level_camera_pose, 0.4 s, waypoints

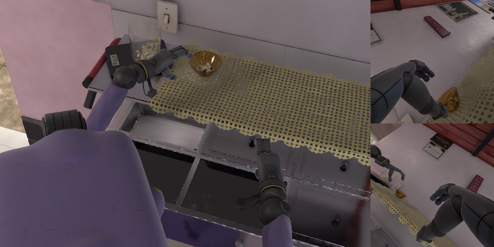R 219 1041 859, 3 64 76, 2 -77 64, 70, tips 16 -3 106, 26 83 106, 7 83 106. L 3 1052 1251, 60 64 47, -51 76 -39, 70, tips 17 3 105, 26 -83 107, 7 -83 107. Camera 2379, 1 73 69, 100 -2 0
R555760465503564576502423564070t500500500i500500500m500500500 L501763563560564547449576461070t500500500i500500500m500500500

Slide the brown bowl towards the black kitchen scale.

done
